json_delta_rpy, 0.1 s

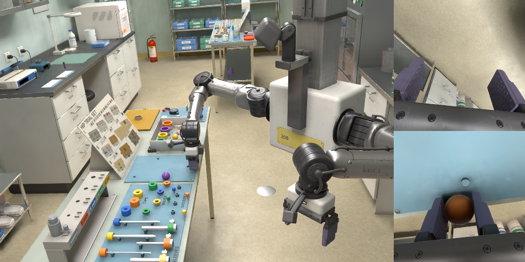R 272 -426 20, 0 -1 -100, -70 -71 1, 38. L 525 358 264, 0 0 -100, 0 -100 0, 94. Base. Camera 1147 779 864, -55 -73 -42, -77 63 -8

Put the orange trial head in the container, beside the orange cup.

{"right": {"position": {"x": -1.0, "y": 0.2, "z": 9.6}, "grip": 0.30}}
